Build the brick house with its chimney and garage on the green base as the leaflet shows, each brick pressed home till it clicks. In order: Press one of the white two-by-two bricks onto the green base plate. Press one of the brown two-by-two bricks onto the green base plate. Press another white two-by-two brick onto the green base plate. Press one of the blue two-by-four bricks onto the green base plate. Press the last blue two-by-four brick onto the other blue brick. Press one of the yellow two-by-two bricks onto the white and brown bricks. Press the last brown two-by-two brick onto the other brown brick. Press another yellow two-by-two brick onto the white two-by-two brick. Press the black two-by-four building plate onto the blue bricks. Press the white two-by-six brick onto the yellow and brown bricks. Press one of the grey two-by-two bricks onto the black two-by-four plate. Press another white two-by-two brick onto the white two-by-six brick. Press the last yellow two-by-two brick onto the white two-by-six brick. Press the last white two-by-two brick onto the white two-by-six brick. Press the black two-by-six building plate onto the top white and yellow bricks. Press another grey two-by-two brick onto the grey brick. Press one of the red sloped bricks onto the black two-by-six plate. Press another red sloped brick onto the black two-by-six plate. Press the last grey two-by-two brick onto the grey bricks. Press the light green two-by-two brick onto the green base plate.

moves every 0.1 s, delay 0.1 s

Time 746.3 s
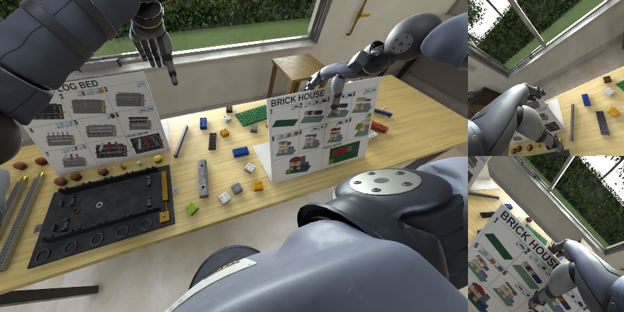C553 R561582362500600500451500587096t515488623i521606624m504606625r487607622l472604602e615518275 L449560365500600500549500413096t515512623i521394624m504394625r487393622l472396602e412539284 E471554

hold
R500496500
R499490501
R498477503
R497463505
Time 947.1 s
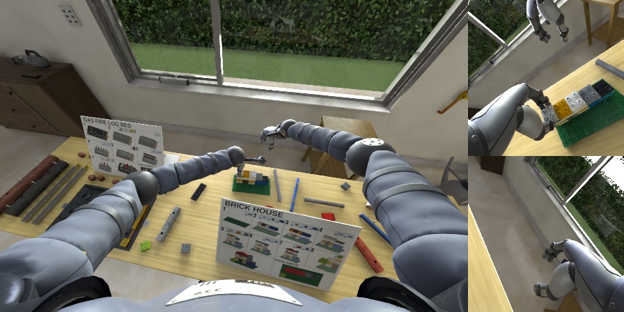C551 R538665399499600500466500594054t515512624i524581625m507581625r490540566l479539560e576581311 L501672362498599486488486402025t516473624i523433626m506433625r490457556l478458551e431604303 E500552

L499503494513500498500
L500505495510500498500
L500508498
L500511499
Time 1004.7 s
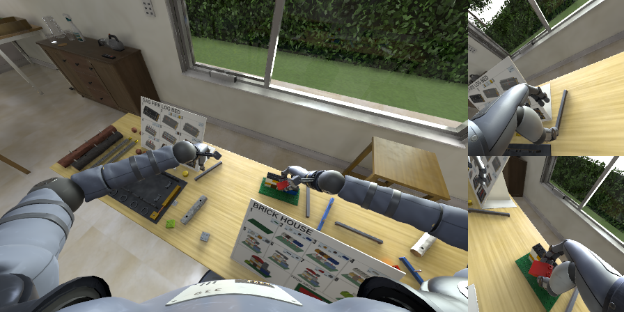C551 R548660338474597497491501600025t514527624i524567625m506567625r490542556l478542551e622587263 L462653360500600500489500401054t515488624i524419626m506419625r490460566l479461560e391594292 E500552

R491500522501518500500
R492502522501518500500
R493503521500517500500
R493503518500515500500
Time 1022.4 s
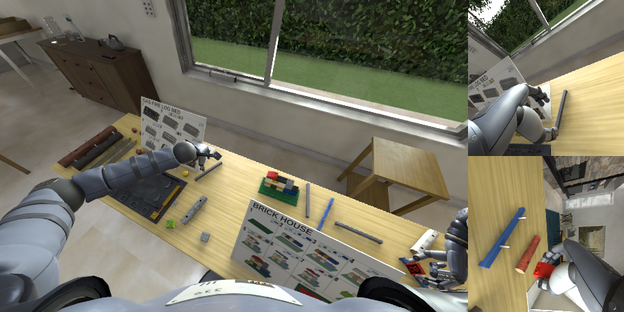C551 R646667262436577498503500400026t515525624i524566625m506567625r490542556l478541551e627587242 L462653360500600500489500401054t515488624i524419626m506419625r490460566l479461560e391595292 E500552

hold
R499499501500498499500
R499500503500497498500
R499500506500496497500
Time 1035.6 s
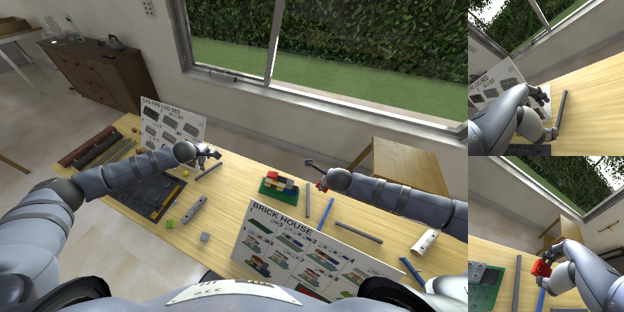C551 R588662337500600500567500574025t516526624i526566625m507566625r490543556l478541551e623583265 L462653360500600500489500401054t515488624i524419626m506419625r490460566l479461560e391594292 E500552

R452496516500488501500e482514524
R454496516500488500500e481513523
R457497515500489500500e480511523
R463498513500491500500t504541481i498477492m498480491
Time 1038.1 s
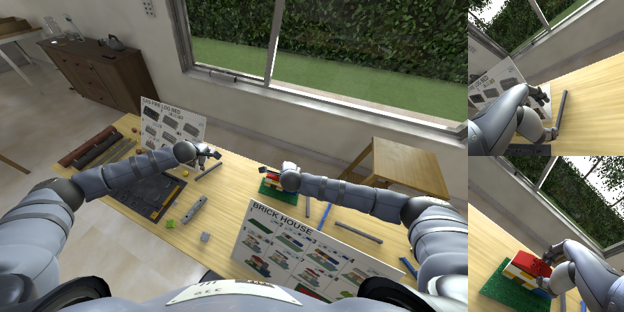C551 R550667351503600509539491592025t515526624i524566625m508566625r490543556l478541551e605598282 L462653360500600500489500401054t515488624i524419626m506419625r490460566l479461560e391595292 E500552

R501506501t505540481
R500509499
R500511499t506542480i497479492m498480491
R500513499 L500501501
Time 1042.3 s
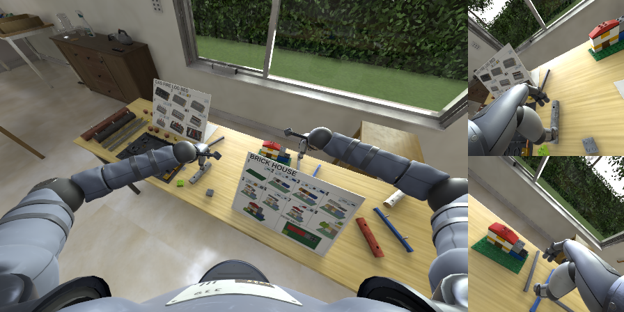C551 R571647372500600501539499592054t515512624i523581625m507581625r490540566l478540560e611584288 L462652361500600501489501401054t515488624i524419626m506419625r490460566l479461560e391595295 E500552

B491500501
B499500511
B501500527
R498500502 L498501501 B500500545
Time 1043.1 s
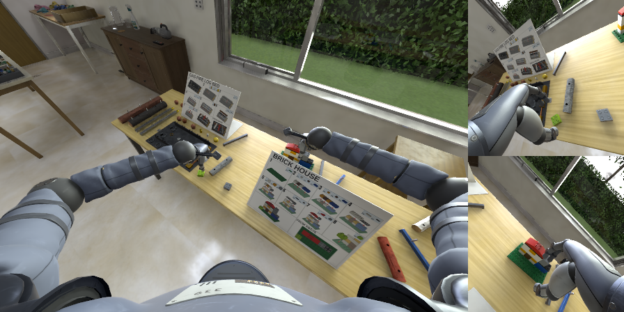C551 R571647372500600501539499592054t515512624i523581625m507581625r490540566l478540560e613584283 L462653360500600500489500401054t515488624i524419626m506419625r490460566l479461560e393594294 E500552

R503501500 L502500500 B500500526
L503500499
R503500498 L503499499
hold
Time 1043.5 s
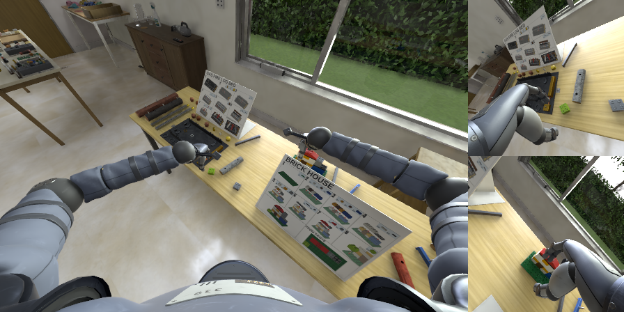C551 R571648371500600501539499592054t515512624i523581625m507581625r490540566l478540560e611584286 L462653360501600500489500401054t515488624i524419626m506419625r490460566l479461560e391594291 E500552

hold
hold
hold
L500500500
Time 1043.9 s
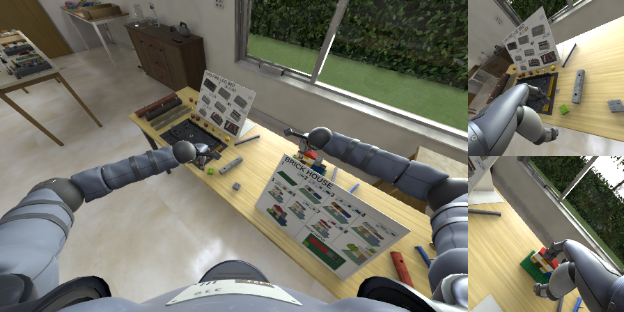C551 R571648371500600501539499592054t515512624i523581625m507581625r490540566l478540560e611584285 L462653360500600500489500401054t515488624i524419626m506419625r490460566l479461560e391594291 E500552

hold
hold
hold
R500495500 L500498503
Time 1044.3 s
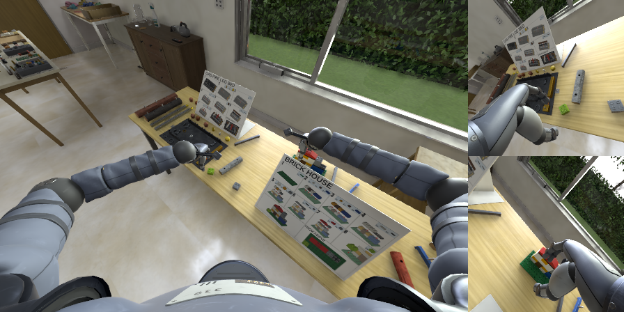C551 R571648371500600501539499592054t515512624i523581625m507581625r490540566l478540560e611584285 L462653360500600500489500401054t515488624i524419626m506419625r490460566l479461560e391595291 E500552

R500488500 L500495508
R499480500 L500491513
R495476501 L500488518
R481483506500501500500 L500484525
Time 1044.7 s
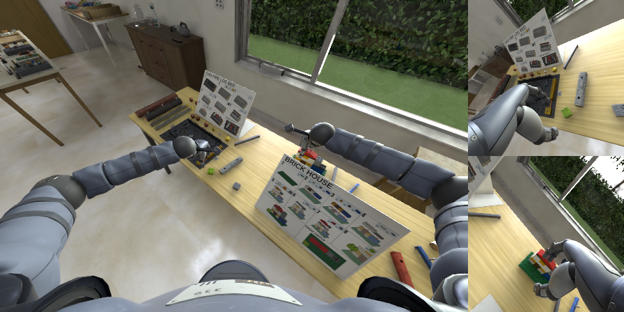C551 R570641371500600501539499592054t515512624i523581625m507581625r490540566l478540560e612582285 L462650365500600500489500401054t515488624i524419626m506419625r490460566l479461560e392594293 E500552

R465495511500502500500 L500482529
R455507515500502500500e468510528 L500483528
R452516516500502500500e462513528 L499486524
R451520514500502500500e459514526 L499489517500500500500
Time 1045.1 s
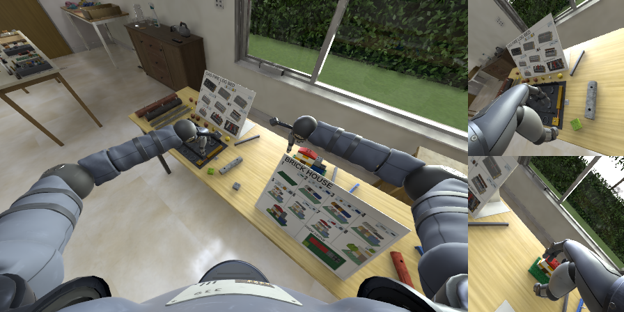C551 R552642377500600501542500591055t515512624i523581625m507581625r490540566l478540560e599585296 L462642377500600500489500401054t515488624i524419626m506419625r490460566l479461560e397589300 E500552

R451521510500503500500 L500492510
R452520502500503500500 L501496504
R452521494500502500500
R454521485500502500500
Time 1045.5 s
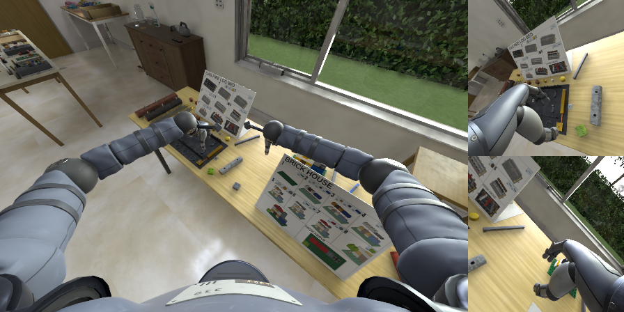C551 R534650379500600500545500589054t515512624i523581625m507581625r490540566l478540560e585590303 L462640380500600500489500401054t515488624i524419626m506419625r490460566l479461560e399588301 E500552

R457521476500503500500e473514502
R461520469
R463518466500502500500
R464519465500502500500
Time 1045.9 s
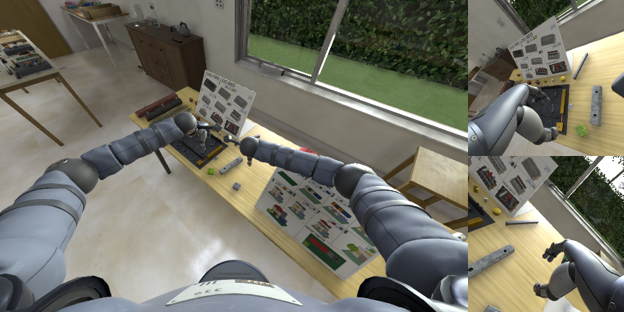C551 R515659368500600500548500588054t515512624i523581625m507581625r490540566l478540560e573597304 L462640380500600500489500401054t515488624i524419626m506419625r490460566l479461560e399588301 E500552

R464521466500502500500
R469526470e475516494
R475530476500501500500
R485532485500501500500
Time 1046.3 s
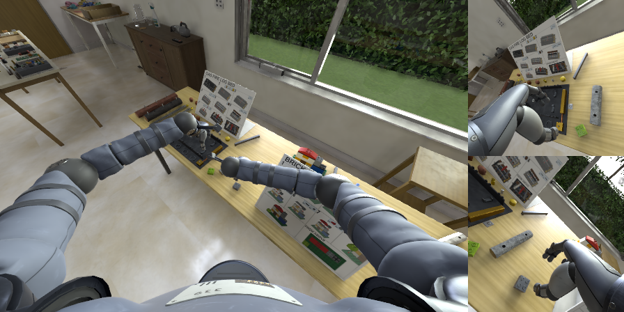C551 R501670354500600500550500587054t515512624i523581625m507581625r490540566l478540560e563605301 L462640380500600500489500401054t515488624i524419626m506419625r490460566l479461560e399588301 E500552

R494531493
R499525498
R500518500
R500511500
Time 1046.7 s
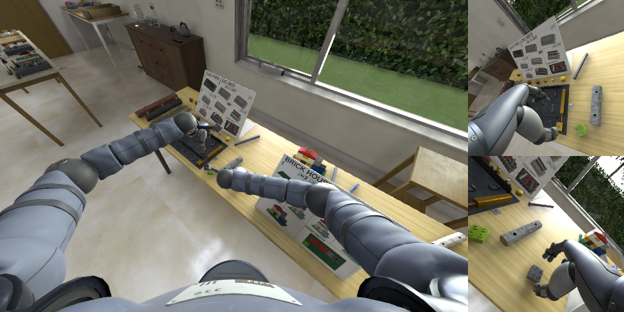C551 R498682351500600500551500586055t515512624i523581625m507581625r490540566l478540560e556611297 L462640380500600500489500401054t515488624i524419626m506419625r490460566l479461560e399588301 E500552

R500506500
R500504500
hold
hold
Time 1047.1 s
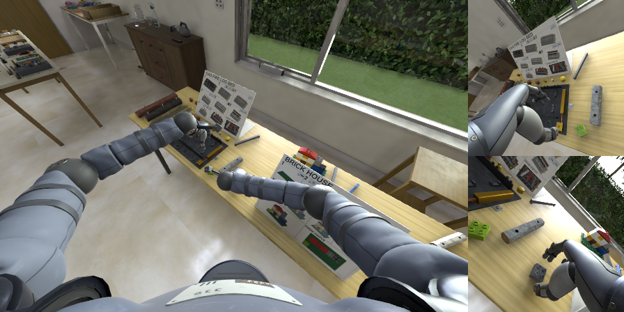C551 R498685351500600500551500586055t515512624i523581625m507581625r490540566l478540560e555612296 L462640380500600500489500401054t515488624i524419626m506419625r490460566l479461560e399588301 E500552

hold
R501506499500501500500t500509500i500492500m499492500
R501512499t500512500i500488500m499488500
R500513499t500512500i500488500m500489500e494501499
R500510499t500510500i500488500m500489500
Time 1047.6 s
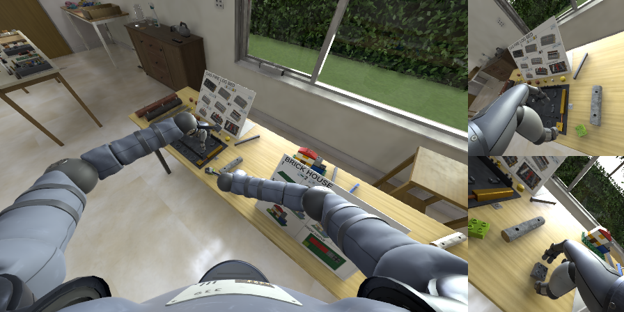C551 R498688351500600500551500586037t515521624i523572625m506572625r490540566l478540560e553613296 L462640380500600500489500401054t515488624i524419626m506419625r490460566l479461560e399588301 E500552

R500505500t500509500i500495500m500496500
Rt500499500i500499500m500501500 L500500500
Rt501516495i499492497m500494497r500500499l501500499
Rt503533487i498483494m499484493r500500497l501500497
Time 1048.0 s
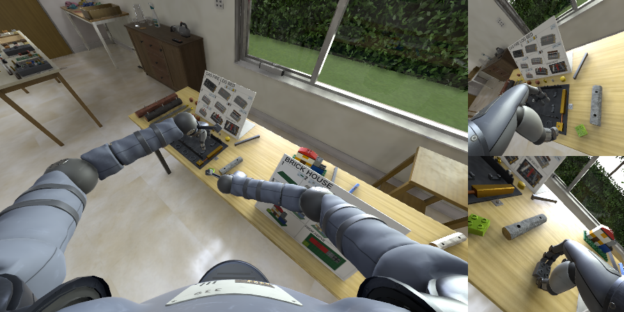C551 R498690351500600500551500586029t515524625i524568626m506568625r490540566l478540560e553613296 L462640380500600500489500401054t515488624i524419626m506419625r490460566l479461560e399588301 E500552

R500501500t505544478i497477491m499478490
Rt505542480r500500497
Rt506543479i497476491m499478491r500500497l501500498
Rl501500498
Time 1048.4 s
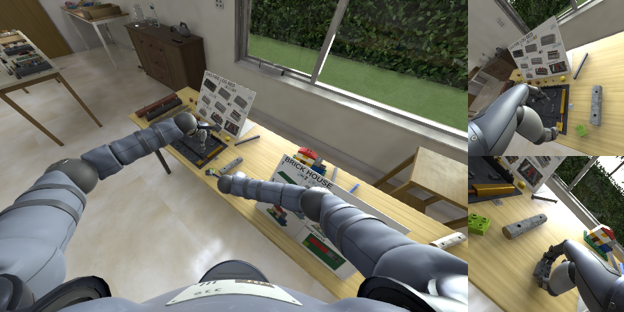C551 R498690351500600500551500586025t515527624i524567625m507567624r490540563l479540557e553613295 L462640380500600500489500401054t515488624i524419626m506419625r490460566l479461560e399588301 E500552

R500500500r500500497l500500498
R500496500m498478490r500501497l500500498
R500489500
R500480501t506542479r500501497l500501498
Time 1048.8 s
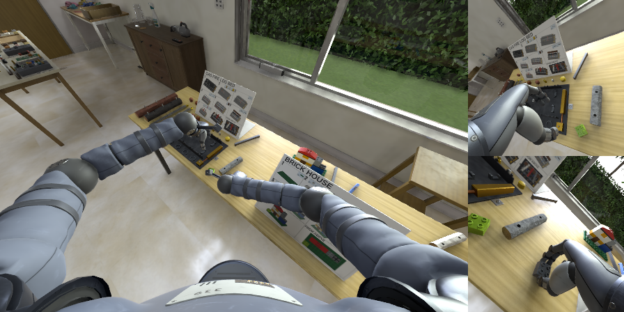C551 R498690351500600500551500586025t515527624i525566625m506567625r490540560l479540554e553613295 L462640380500600500489500401054t515488624i524419626m506419625r490460566l479461560e399588301 E500552

R501473501
R505465503
R510460506m501479490r500501499l500501499e519485512
R520461513499498500500e525481513
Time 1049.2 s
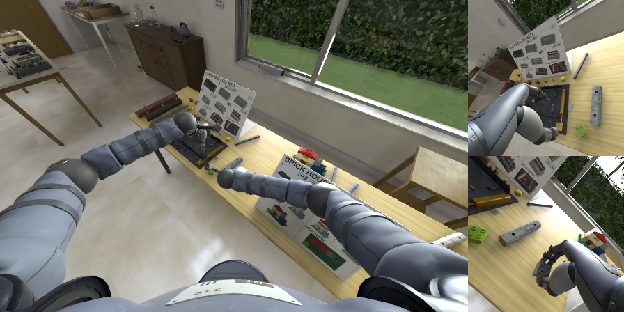C551 R499676352500600500551500586025t515527624i524567625m504567625r490541557l478541552e560608299 L462640380500600500489500401054t515488624i524419626m506419625r490460566l479461560e399588301 E500552

R530465520499497500500e530480510
R537471525500497500500t505541480m499479491r499501499l500501499
R540476527500497500500
R541479527500496500500t505541481i496478492m498480491r500501499
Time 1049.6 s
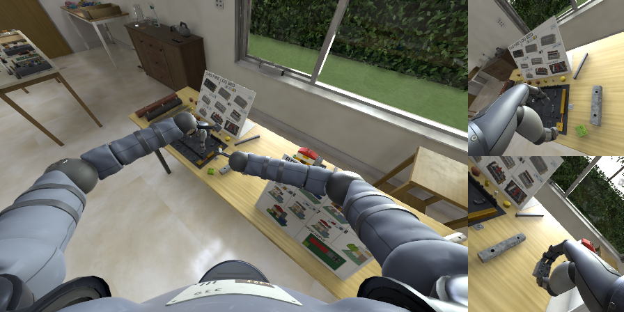C551 R511662360500600500549500587025t515527624i525566625m507567625r490542556l478542551e571602302 L462640380500600500489500401054t515488624i524419626m506419625r490460566l479461560e399588301 E500552

R541479527500496500500
R540479527500497500500t505539482r500501500e526480501
R541479527500497500500e524479501
R543480525
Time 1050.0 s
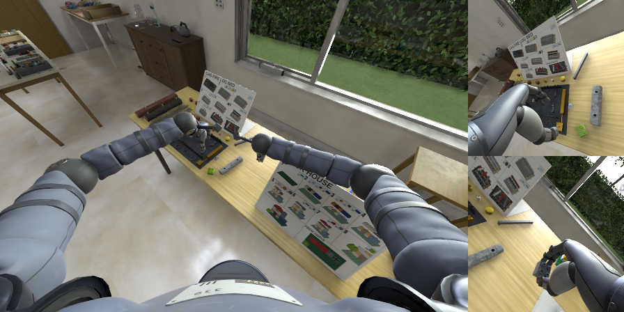C551 R528653372500600500544500590025t515527624i523567625m506567625r490543556l478542551e583594302 L462640380500600500489500401054t515488624i524419626m506419625r490460566l479461560e399588301 E500552

R545483522500498500500t505540481
R548488517500500500500
R551492511501502500500
R553498504501504500500e525491486
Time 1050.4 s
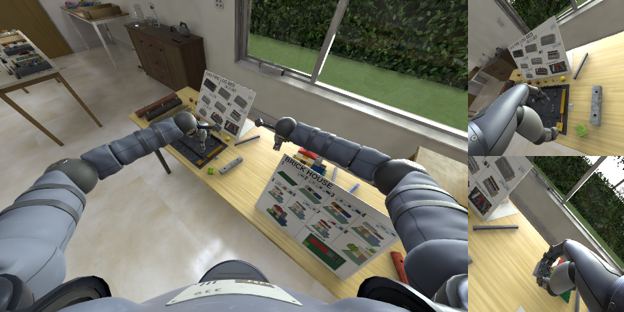C551 R548646381500600499542501591025t515527624i523567625m506567625r490543556l478542551e593587300 L462640380500600500489500401054t515488624i524419626m506419625r490460566l479461560e399588301 E500552

R554502499500506500500e524492485
R553505497500506500500e522494484
R552506495500507500500
R552506495500507500500
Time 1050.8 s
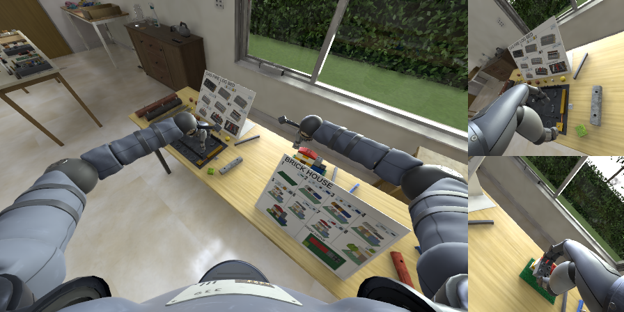C551 R572646382500600500548500588025t515527624i523567625m506567625r490543556l478542551e604584293 L462640380500600500489500401054t515488624i524419626m506419625r490460566l479461560e399588301 E500552

R552506495500507499500
R550508495500506499500
R545510496500506500500
R535515496500505500500
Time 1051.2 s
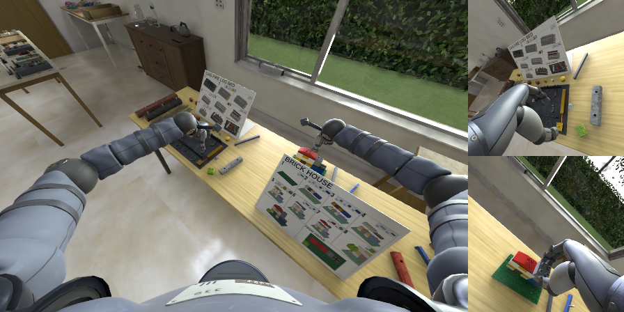C551 R594649380500600500557500582025t515527624i523567625m506567625r490543556l478542551e611583286 L462640380500600500489500401054t515488624i524419626m506419625r490460566l479461560e399588301 E500552

R524519497500503500500e501502497
R513518499
R503516500
R499512500
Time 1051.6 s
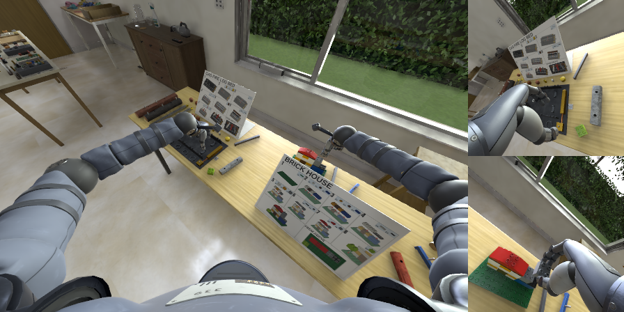C551 R606658379500600499561501579025t515527624i523567625m506567625r490543556l478542551e611585285 L462640380500600500489500401054t515488624i524419626m506419625r490460566l479461560e399588301 E500552

R499507500
R500503500
hold
R500501500
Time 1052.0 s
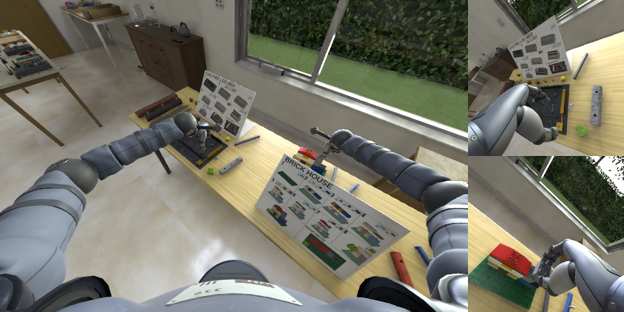C551 R606661379500600500561500579025t515527624i523567625m506567625r490543556l478542551e610586285 L462640380500600500489500401054t515488624i524419626m506419625r490460566l479461560e399588301 E500552

hold
hold
hold
R500505502497499502500
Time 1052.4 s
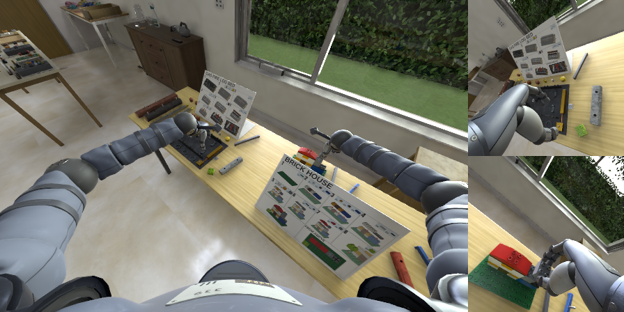C551 R606661379500600500561500579025t515527624i523567625m506567625r490543556l478542551e610586285 L462640380500600500489500401054t515488624i524419626m506419625r490460566l479461560e399588301 E500552

R500511504494498503500
R500512505493499504500
R501510503494500505500
R500506501496500504500
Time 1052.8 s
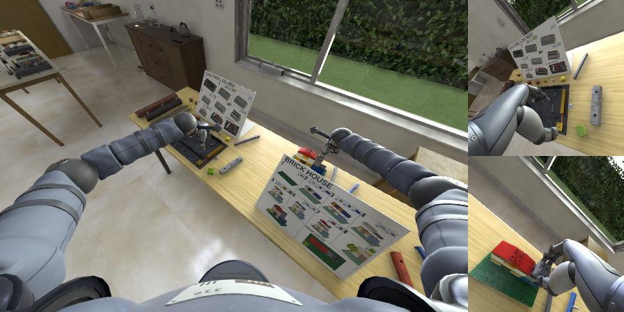C551 R606665380495599491559510580025t515527624i523567625m506567625r490543556l478542551e606588288 L462640380500600500489500401054t515488624i524419626m506419625r490460566l479461560e399588301 E500552

R499503500
R498501499
R497501498501500498500
R497502497506500494500t504540481m500479490
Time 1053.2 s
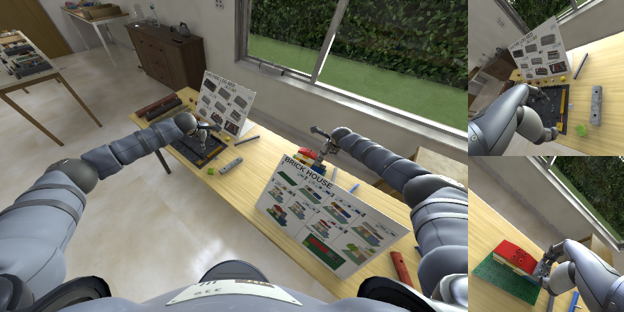C551 R605667380493599489559513580025t515527624i523567625m506567625r490543556l478542551e604588290 L462640380500600500489500401054t515488624i524419626m506419625r490460566l479461560e399588301 E500552

R497503496511500492500
R497505496509500494500
R498508498
R499510499
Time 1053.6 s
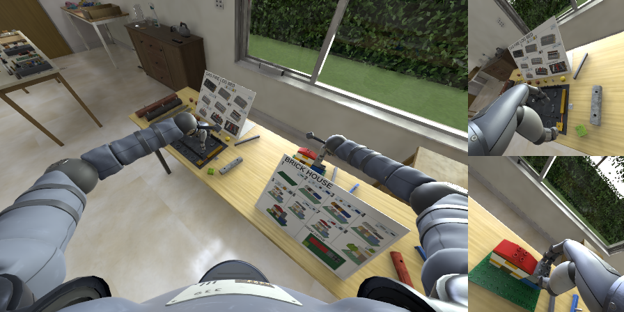C551 R605667380502600501560498580025t515527624i523567625m507567625r490543556l478542551e607590287 L462640380500600500489500401054t515488624i524419626m506419625r490460566l479461560e399588302 E500552

R500512499
R499511499
hold
Rt504541480i497477491
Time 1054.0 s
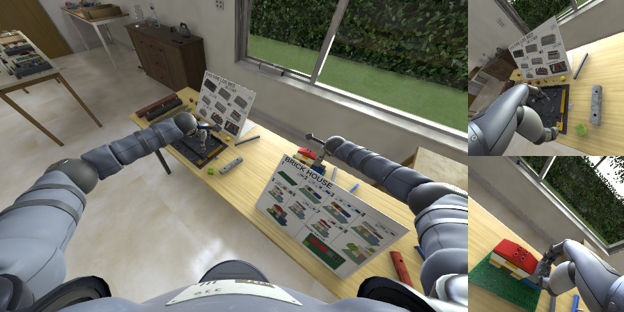C551 R605668380502600501560498580025t515527624i523567625m507567625r490543556l478542551e607590287 L462640381500600500489500401054t515488624i524419626m506419625r490460566l479461560e399588302 E500552

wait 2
R500504499t502523493i499488497m499489496
R500499499t501500500i501500500m500499500
R500498500t500498500i500501500m500501500
R500497500t500498500i500503500m500502500
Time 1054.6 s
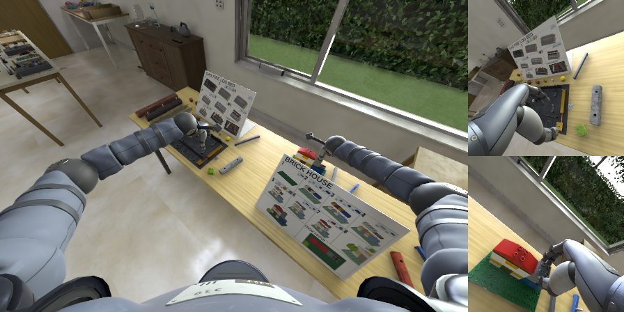C551 R605668379502600500560499580028t516525624i524568625m507568625r490543556l478542551e607590286 L462641380500600500489500401054t515488624i524419626m506419625r490460566l479461560e399588301 E500552

R499494500501500500500t500498500i499504500m500504500e503495501
R499490500t500493500i500508500m500508500r500499502l500499501
R497483500t500487500i500512500m500513500r500497504l501498505
R494476500t500490500i500509500m499509500r500499505l500499503
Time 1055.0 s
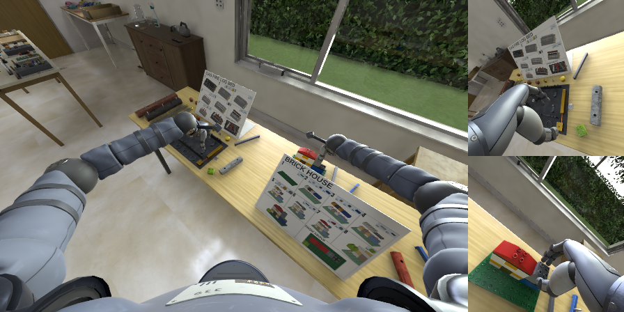C551 R604665380502600501560498580036t515522624i523572625m507572625r490543556l478542551e609588286 L462640380500600500489500401054t515488624i524419626m506419625r490460566l479461560e399588301 E500552

R488468500i500505500r500499503l501498505
R480463500r500501504l500500503
R474461499l500500502
R469460500r500500503l500500502e500486508
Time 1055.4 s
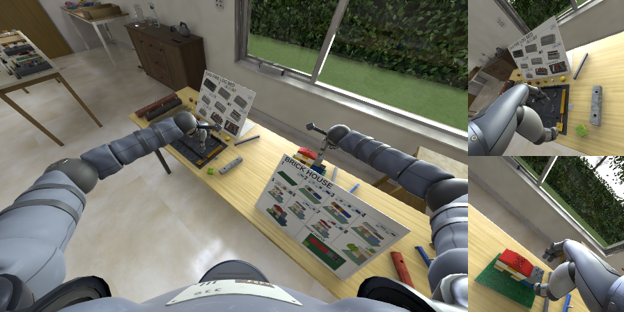C551 R599652380502600501560498580054t515512624i523581625m507581625r490541561l478540556e611584285 L462640380500600500489500401054t515488624i524419626m506419625r490460566l479461560e398588301 E500552

R466462500t500501500r500500502
R463465500499500501500
R460472500r500499501l501500501
R459478500r500499501
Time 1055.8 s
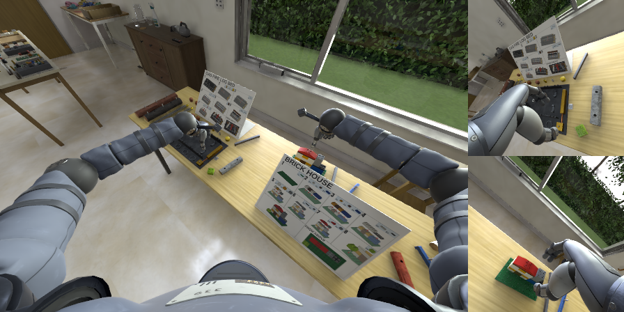C551 R584635379501600501560498580054t515512624i523581625m506581625r490541564l478540558e610579289 L462640380500600500489500401054t515488624i524419626m506419625r490460566l479461560e399588301 E500552

R463485500
R469489500r500499501l500499501
R478493500r500500501
R486495500e493497507
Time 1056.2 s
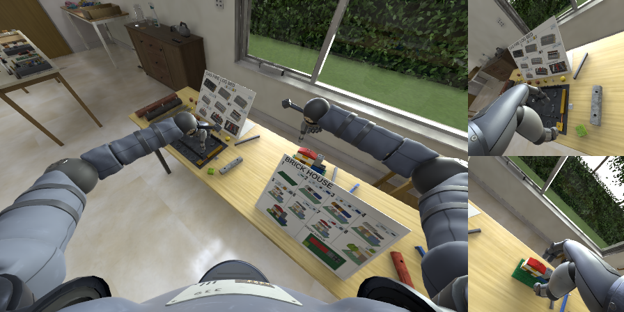C551 R568628379501600501560499580054t515512624i523581625m506581625r490540566l479540559e604579295 L462640380500600500489500401054t515488624i524419626m506419625r490460566l479461560e399588301 E500552

R493498500
hold
hold
hold
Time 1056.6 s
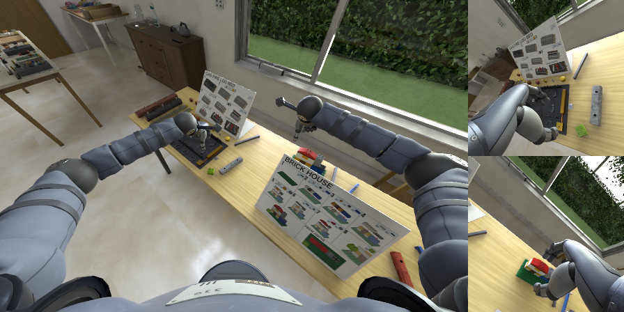C551 R564627379501600500560499580054t515512624i523581625m506581625r490540566l478539560e602578297 L462640380500600500489500401054t515488624i524419626m506419625r490460566l479461560e399588301 E500552

hold
B500500506
B500500517
B500500530
R497499501 L497500500 B500500541
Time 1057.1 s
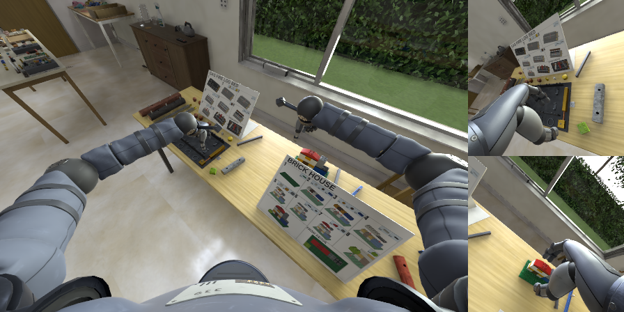C551 R564627379501600501560499580054t515512624i523581625m506581625r490540566l478539560e602578296 L461640380500600500489500401054t515488624i524419626m506419625r490460566l479461560e399588302 E500552

B500500550
R497499500500500500500 B500500559
L499500499 B500500566
B500500571
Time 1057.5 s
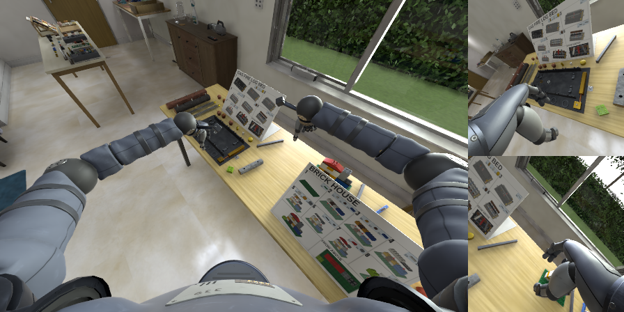C551 R564627380500600500560499580054t515512624i523581625m506581625r490540566l478539560e602578297 L461640380500600500489500401054t515488624i524419626m506419625r490460566l479461560e398588301 E500552

B500500575
R499500500 B500500577
B500500576
B500500573
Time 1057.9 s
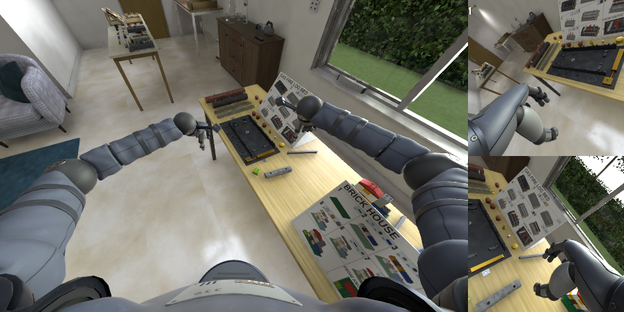C551 R564627380501600500560499580054t515512624i523581625m506581625r490540566l478539560e604578294 L461641380500600500489500401054t515488624i524419626m506419625r490460566l479461560e401588304 E500552

B500500569
B500500564
B500500556
B500500547
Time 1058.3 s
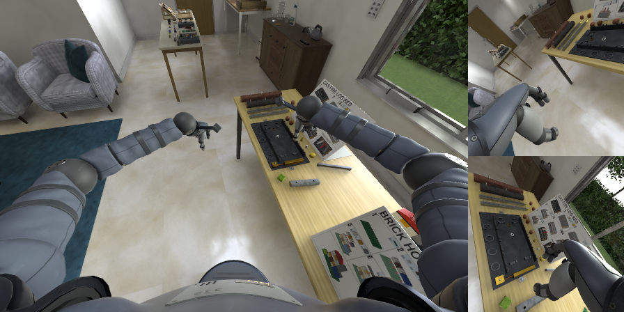C551 R564627380501600500560499580054t515512624i523581625m506581625r490540566l478539560e602578298 L461641380500600500489500401054t515488624i524419626m506419625r490460566l479461560e398588301 E500552

R502500499 B500500536
L502499500 B500500525
B500500513
R502500499 L503499500 B501500504
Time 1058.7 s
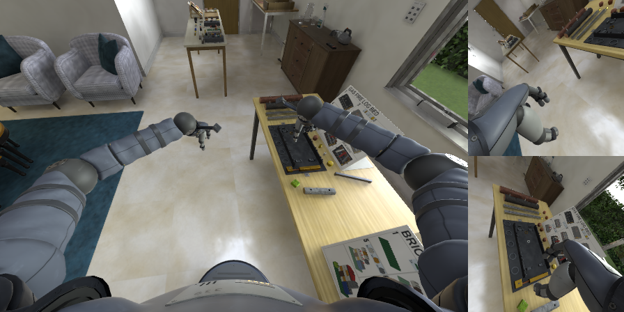C551 R564627380501600500560499580054t515512624i523581625m506581625r490540566l478539560e602578297 L462640380500600500489500401054t515488624i524419626m506419625r490460566l479461560e399588301 E500552

L502500500 B506500499
R501500500 B513500499
B520500499
B527500500
